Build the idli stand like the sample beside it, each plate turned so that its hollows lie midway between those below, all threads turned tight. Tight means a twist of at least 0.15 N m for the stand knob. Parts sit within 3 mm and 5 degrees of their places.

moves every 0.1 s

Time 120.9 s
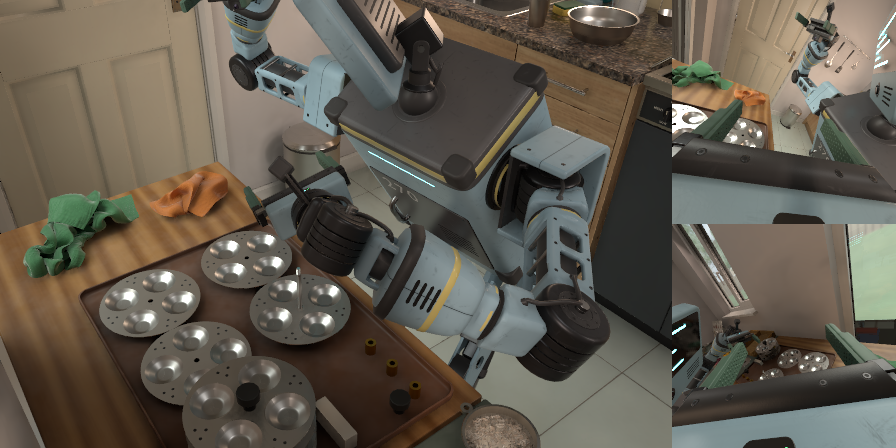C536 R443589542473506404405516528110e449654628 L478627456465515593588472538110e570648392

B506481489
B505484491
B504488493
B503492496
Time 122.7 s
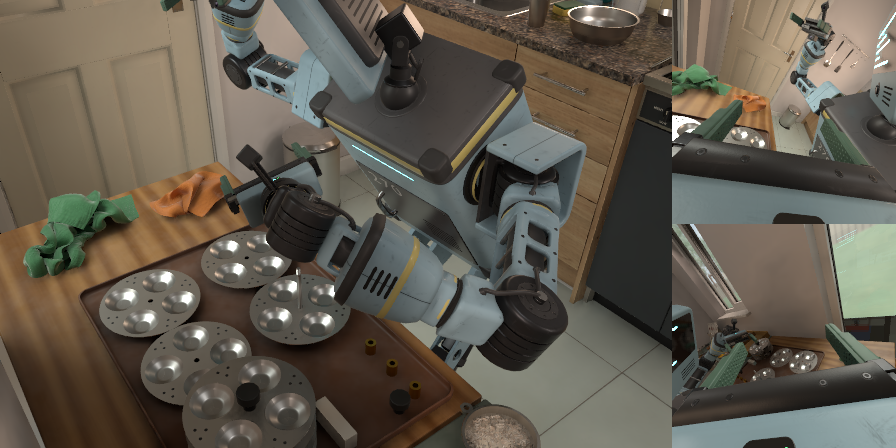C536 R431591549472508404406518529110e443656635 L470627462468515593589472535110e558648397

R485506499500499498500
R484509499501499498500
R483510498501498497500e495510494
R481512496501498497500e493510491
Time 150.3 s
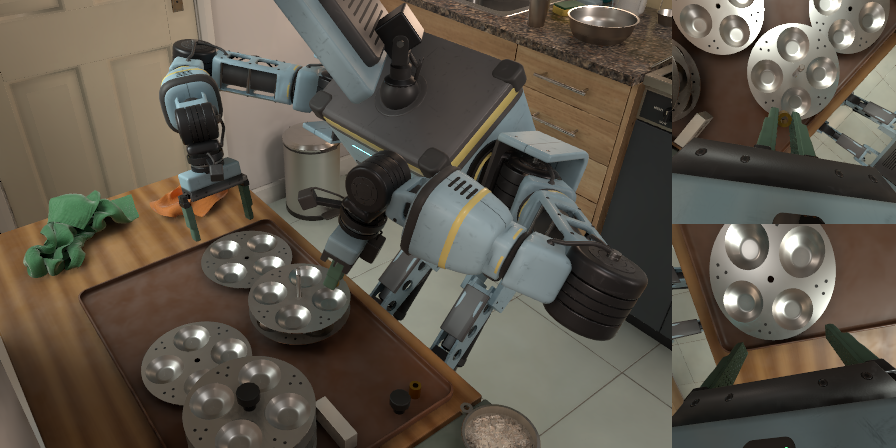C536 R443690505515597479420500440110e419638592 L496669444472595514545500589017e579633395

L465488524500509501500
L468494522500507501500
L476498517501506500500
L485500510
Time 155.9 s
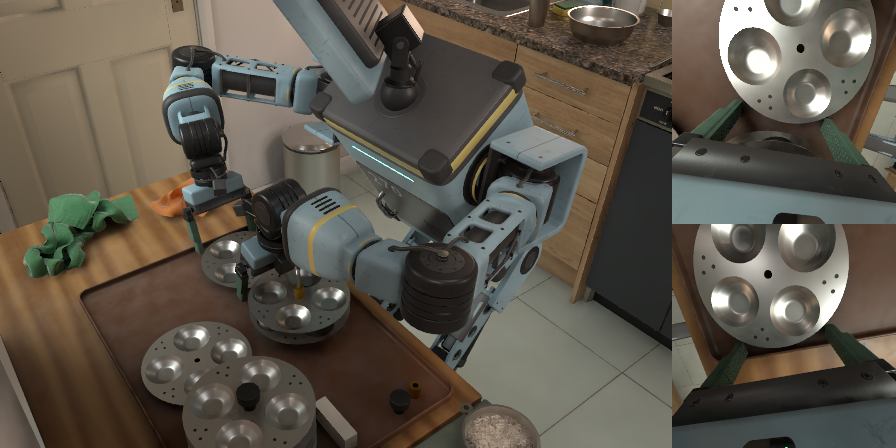C536 R443697505516597479419501441110e419642591 L468699473485597521580500559110e533643408

R499501501500500501472 L500500500500500500472
hold
hold
hold
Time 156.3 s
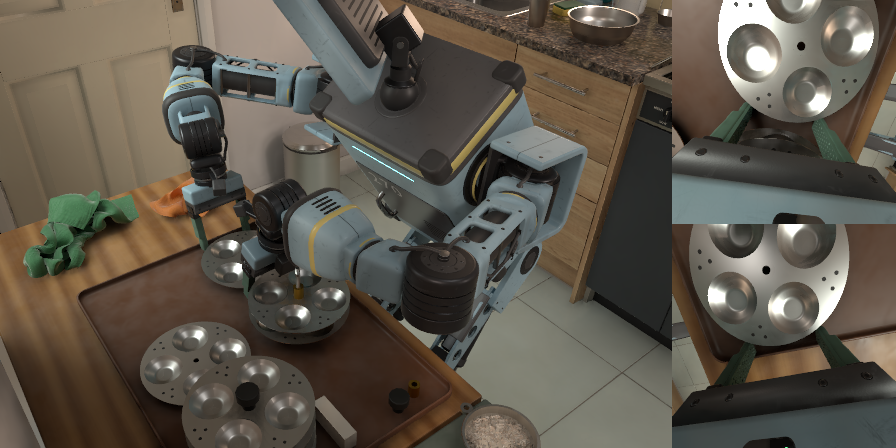C536 R443698506515597480419501442084e419642592 L469699473485597521581500559084e534643408

R501500498499499500500
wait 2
R501495499 L498495502
R502490499 L498489502
R504480500499503500500e502488501 L497480501500504500500e499489502
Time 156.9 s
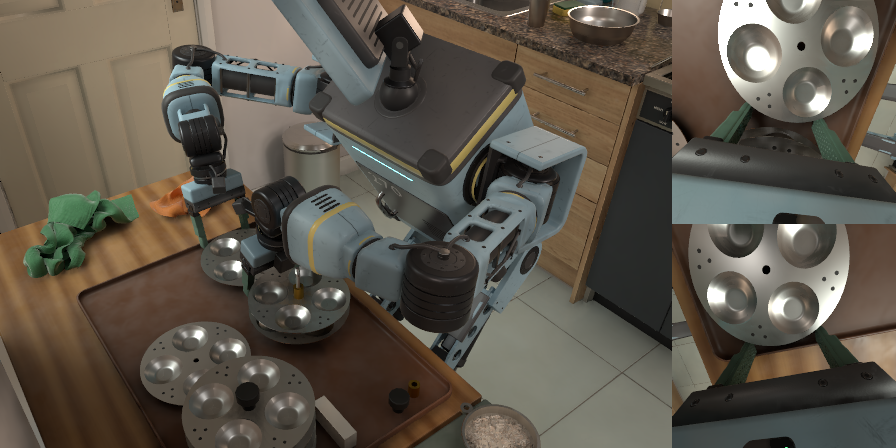C536 R443696506515597480419500441083e419642592 L469697473485597521581500559083e534642408

R507472501499507500500 L495473499500508500500e498487503
R509469500499509500500 L494469497501510501500e499486502
R513469498499511499500 L496469494501511501500
R519471493499512499500 L500471490501512501500
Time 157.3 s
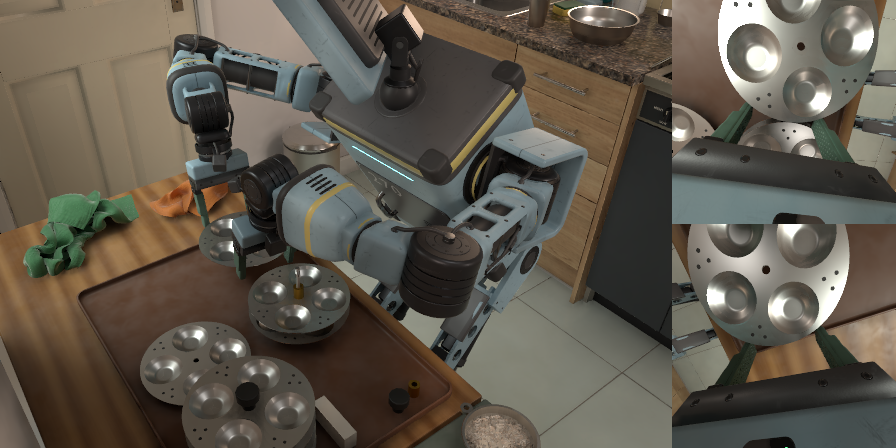C536 R446683506512597478412500453083e420635593 L467684470488597522588500547083e534636409

R523473489499512499500 L504474486501512500500
R525475486499511499500 L507476484501512500500
R525476485499511500500 L507477485501512501500
R523479486499510500500 L507479487501510501500
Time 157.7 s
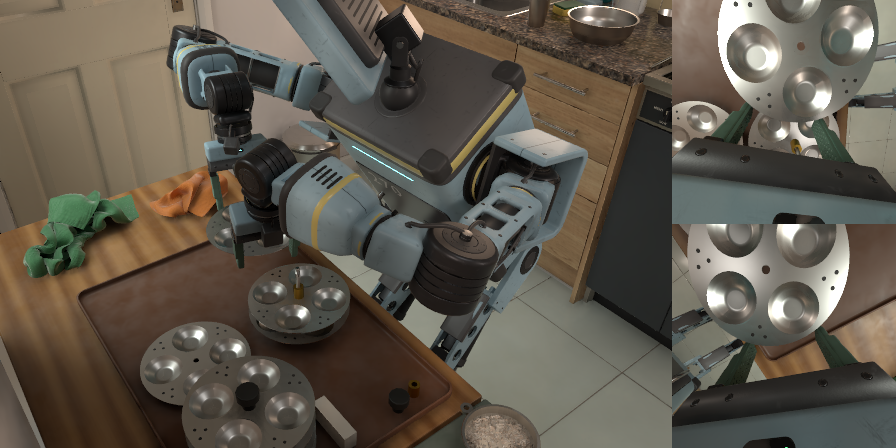C536 R456673502508597476405500470082e421627585 L470674463492597524595500530083e538634407

R519482488499508499500e504481483 L506482490501508500500
R513487491499505499500 L503488494501506500500
R508492493498503500500 L501493498501504500500
R505496495
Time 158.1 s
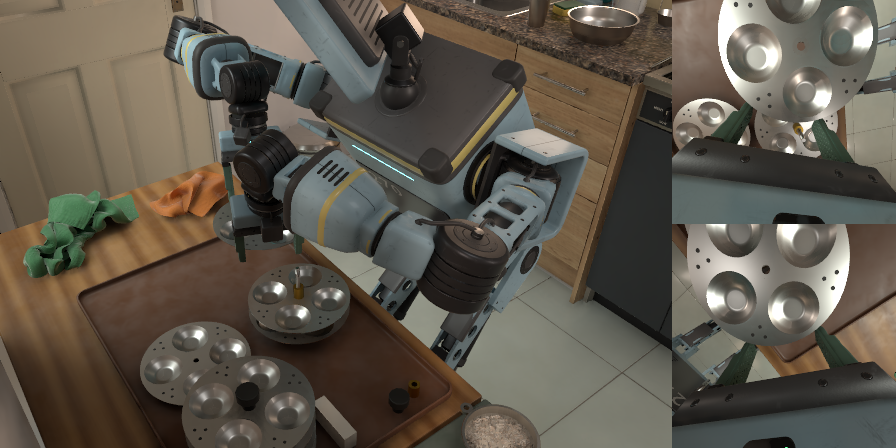C536 R462667499506597475402500479082e422621579 L472668458495597525598500521083e540632406

L500499502
L500499503
R501499498
hold
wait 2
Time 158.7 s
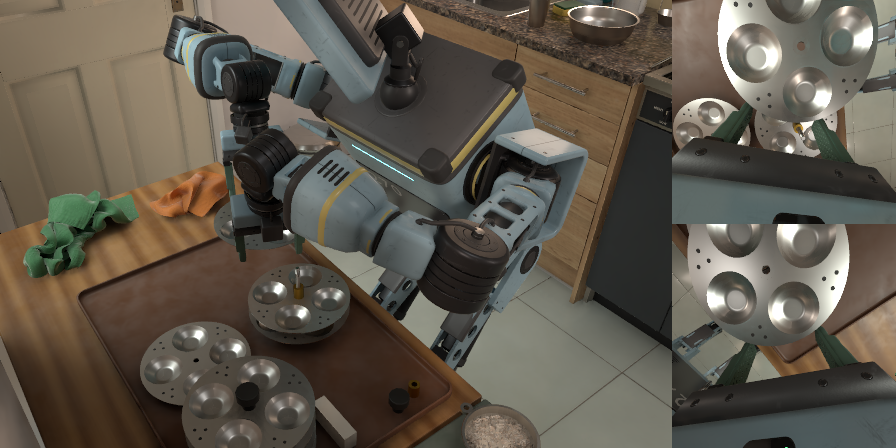C536 R462667498506597475402500480082e422621579 L472668458495597525598499521083e540632406

R505499492 L503500497
R509500485 L507500490
R514500476 L512501482
R517500470 L516501476
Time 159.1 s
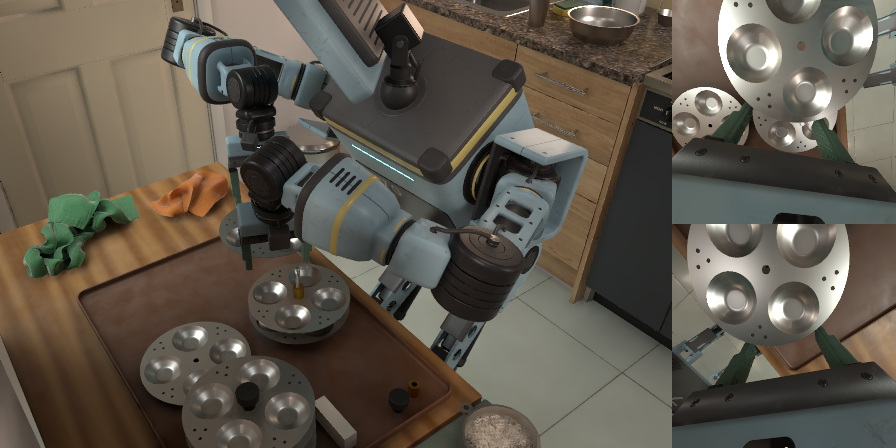C536 R466667492505597475402500480082e423620572 L476668451495597525598500521083e544633404

R519500468e507492463 L518501474
R520500468e509491464 L518501474
R519500468e510494464 L518501474
R518501469e511495466 L517501475
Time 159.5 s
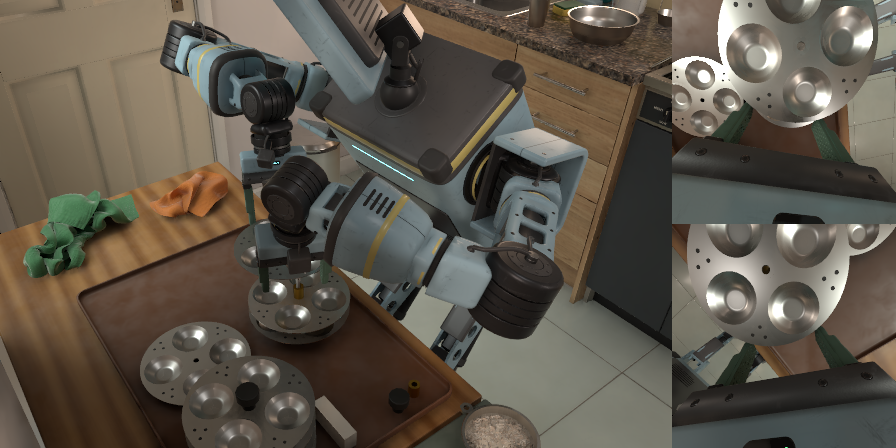C536 R473668480505597475402500480083e426616556 L483669440495597525598500521083e555635399

R515502475 L514503480
R511503481 L510505487
R507505488 L505506494
R504506492 L502506498
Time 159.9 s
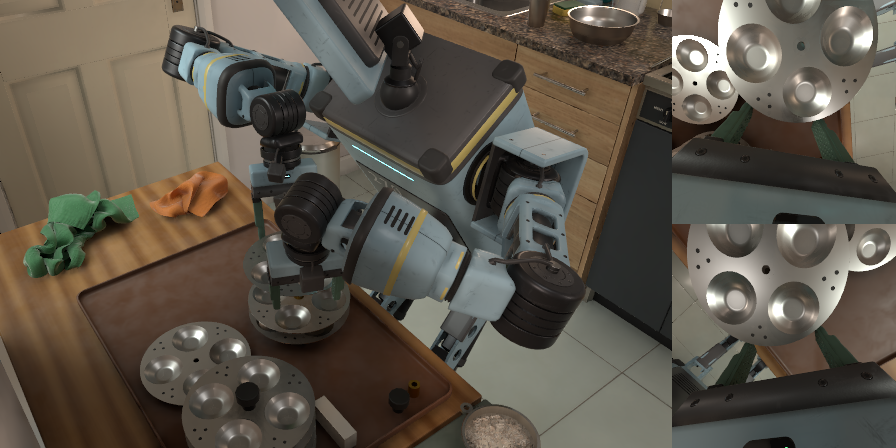C536 R478670473506597475402500479083e429616548 L487671432495597525598500521083e562638397

R502506495 L501507501e504501499
R501506496 L500507502e501499500
R501506497 L500507503
R501506498 L499507503
